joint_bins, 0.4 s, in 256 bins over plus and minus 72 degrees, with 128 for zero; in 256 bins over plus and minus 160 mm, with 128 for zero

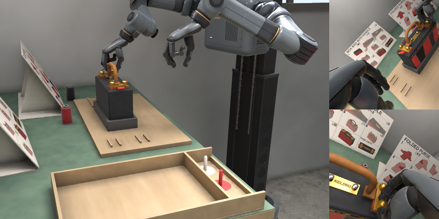R joints 92 58 -97 110 60 -79 111, 620 -137 193, -1 1 -100, 84 -54 -2, 9, tips 16 35 122, 25 63 124, 6 58 123, -13 40 62. L joints 38 63 -14 109 76 -82 4, 599 266 289, -1 1 -100, -82 57 1, 22, tips 17 -27 124, 25 -66 125, 6 -66 125, -13 -41 66. Torso joints 700. Base. Camera 1334 1163 519, -57 -76 -32, -80 60 1

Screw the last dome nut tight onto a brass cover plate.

132 97 132 87 169 87 191 0 127 117 133 129 135 130 128 132 130 128 128 126 128 128 128 128 128 128 128 60 128 128 128 128 128 128 128 128 128 128 128 128 128 128 128 128
